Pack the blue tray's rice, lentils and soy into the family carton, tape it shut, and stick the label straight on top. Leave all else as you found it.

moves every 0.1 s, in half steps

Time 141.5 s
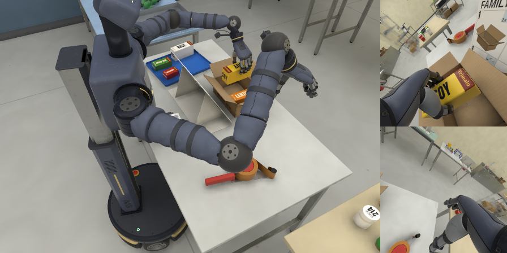C548 R579646412500600500598500518096t515488623i521606624m504606625r487607622l472604602e524639345 L557707531500600500456500590052t515487624i521421625m504420625r488420622l473417609e473657569

L512544498500504504500
L512568498
L510580498500502502500
L508576490e518528482
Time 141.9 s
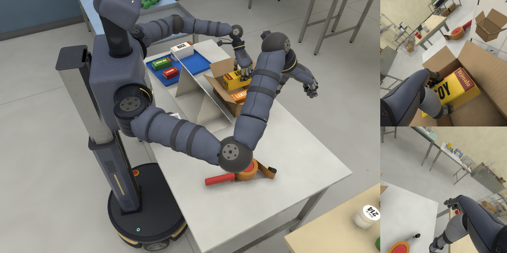C548 R579646412500600500598500518096t515488623i521606624m504606625r487607622l472604602e524639345 L560721530497600500458499591052t515487624i521421625m504420625r488420622l473417609e477664565

L510560480e518520482
L513532468
L517508458
L521494456t502463491i499519497l500501500
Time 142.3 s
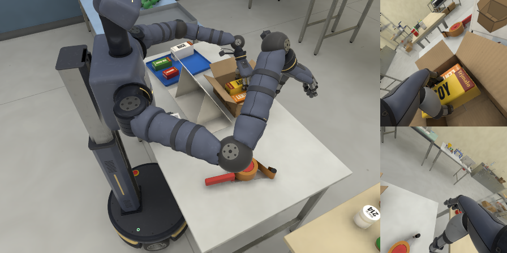C548 R579646412500600500598500518096t515488623i521606624m504606625r487607622l472604602e524639345 L562730524497600500458499591052t514488624i521421625m504421625r488420622l473417609e481667561

L517494466
L500496498
L481496536
L467496567
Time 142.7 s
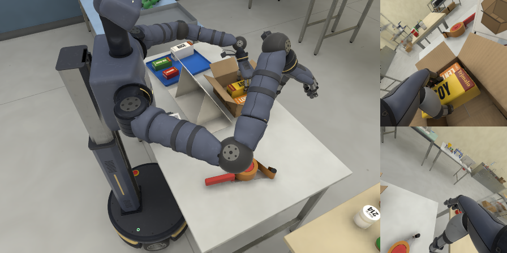C548 R580646412500600500598500518096t515488623i521606624m504606625r487607622l472604602e524639345 L563730524497600500458499591052t515487624i521421625m504420625r488420622l473418609e481667561

L460498581e461490533
L462506577
L471514561
L483528534
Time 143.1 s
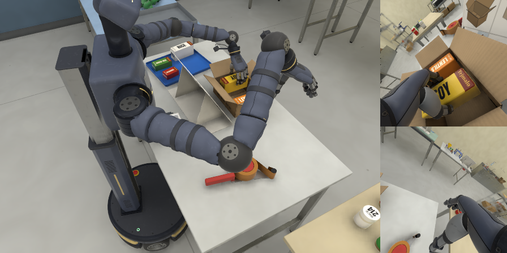C548 R579646412500600500598500518096t515488623i521606624m504606625r487607622l472604602e524639345 L555732540498600500458499591052t515488624i521421625m504420625r488420622l473418609e473667567

L494536512
L500538500
L500534498
L498520500
